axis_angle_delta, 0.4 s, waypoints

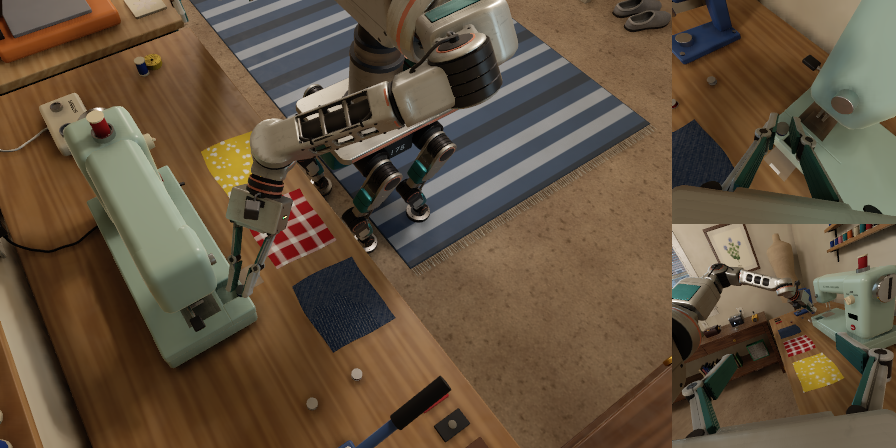R 466 -46 268, 17 98 -12, 98 -18 -10, 144. L 730 520 122, 57 40 -71, 57 -82 0, 19. Camera 838 980 1014, -31 -45 -84, -84 55 2

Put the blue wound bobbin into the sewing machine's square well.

right position: 0.0 0.0 0.0
left position: 1.9 -3.4 -1.3; rotation: -0.60 -0.43 -0.67 0.4; gripper: 1.2
